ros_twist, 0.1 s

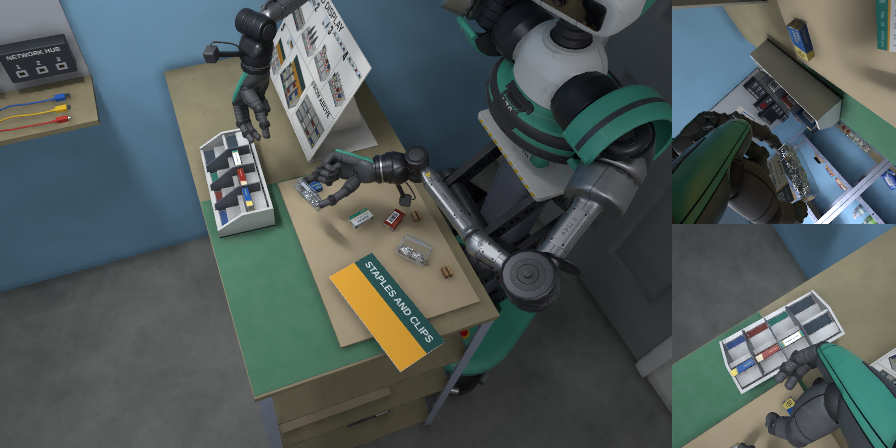R 612 -147 1072, -11 70 -70, 39 -62 -68, 35, tips 15 22 124, 24 72 125, 6 72 125, -10 40 66, -22 39 60. L 539 -1 1016, 95 30 -9, -27 94 22, 42, tips 15 -8 124, 15 -86 125, 7 -45 63, -10 -42 56, -22 -41 51. Base. Camera 756 674 1926, -21 -53 -82, -94 34 3

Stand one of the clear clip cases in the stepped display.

right_twist: {linear: {x: -0.035, y: 0.043, z: 0.059}, angular: {x: 0.26, y: 0.49, z: -0.78}}
right_gripper: {position: 0.035}
right_thumb: {thumb_x: 0.000, thumb_y: 0.000, thumb_z: 0.000}
right_index: {index_x: 0.000, index_y: 0.000, index_z: 0.000}
right_middle: {middle_x: 0.000, middle_y: 0.000, middle_z: 0.000}
right_ring: {ring_x: 0.000, ring_y: 0.000, ring_z: 0.000}
right_little: {little_x: 0.000, little_y: 0.000, little_z: 0.000}
left_twist: {linear: {x: 0.026, y: -0.045, z: 0.056}, angular: {x: 0.63, y: -0.76, z: 0.05}}
left_gripper: {position: 0.027}
left_thumb: {thumb_x: 0.000, thumb_y: 0.000, thumb_z: 0.000}
left_index: {index_x: 0.000, index_y: 0.000, index_z: 0.000}
left_middle: {middle_x: 0.000, middle_y: 0.000, middle_z: 0.000}
left_ring: {ring_x: 0.000, ring_y: 0.000, ring_z: 0.000}
left_little: {little_x: 0.000, little_y: 0.000, little_z: 0.000}
cmd_vel: {linear: {x: 0.000, y: 0.000}, angular: {z: 0.00}}
